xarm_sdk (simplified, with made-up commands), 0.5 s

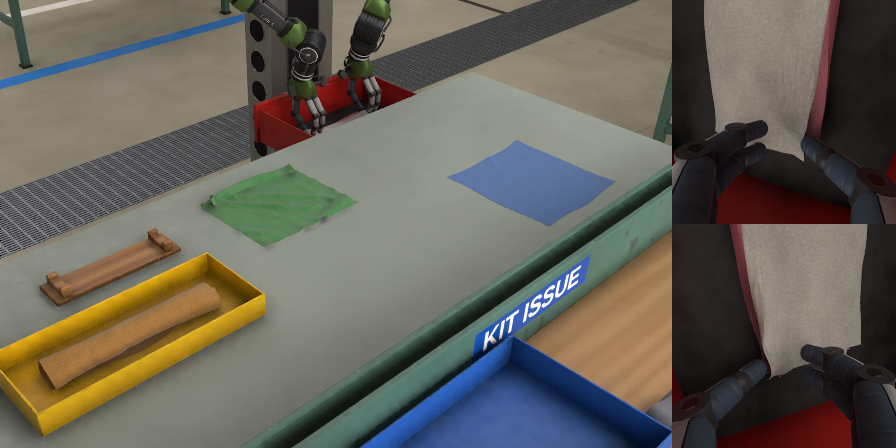R 138 -156 699, 30 -1 -95, 95 -1 30, 32, tips 0 -25 145, 12 24 147, -12 24 147. L 142 61 700, 30 0 -95, -95 1 -30, 31, tips 0 24 146, 12 -23 147, -12 -23 147. Base. Camera 1651 -1557 1724, -59 59 -54, 70 72 2
right.set_servo_cartesian([138.2, -155.8, 699.5, 162.7, 0.3, 89.4])
right.set_gripper_position(213)
right.move_thumb(0.0, -25.0, 145.4)
right.move_index(11.5, 23.7, 146.6)
right.move_middle(-11.5, 23.8, 146.5)
left.set_servo_cartesian([142.0, 60.7, 699.5, -162.5, 0.0, -90.6])
left.set_gripper_position(207)
left.move_thumb(0.0, 24.4, 145.7)
left.move_index(11.5, -23.4, 147.1)
left.move_middle(-11.5, -23.5, 146.8)
base.move(0.0, 0.0, 0.0)

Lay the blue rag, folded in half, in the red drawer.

right.set_servo_cartesian([145.0, -155.4, 740.0, 161.1, 0.2, 89.5])
right.set_gripper_position(201)
right.move_thumb(0.0, -24.4, 145.4)
right.move_index(11.5, 23.2, 146.5)
right.move_middle(-11.5, 23.7, 146.5)
left.set_servo_cartesian([149.0, 61.6, 740.2, -161.0, -0.1, -90.6])
left.set_gripper_position(203)
left.move_thumb(0.0, 24.7, 145.5)
left.move_index(11.5, -23.6, 146.9)
left.move_middle(-11.5, -23.7, 146.7)
base.move(0.1, 0.2, 0.0)
